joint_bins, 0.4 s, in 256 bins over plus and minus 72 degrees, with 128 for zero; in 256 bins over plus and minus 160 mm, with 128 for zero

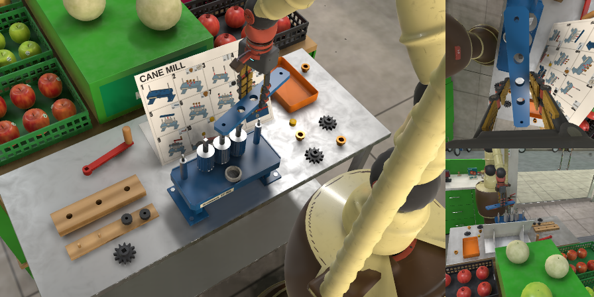R joints -2 0 33 106 -1 41 77, 492 10 306, 0 -1 -100, 96 27 -1, 45. Torso joints 312. Base. Camera -171 591 1233, 48 -36 -80, -56 -83 3

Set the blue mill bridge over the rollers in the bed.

109 130 129 127 128 126 172 69 128 128 128 128
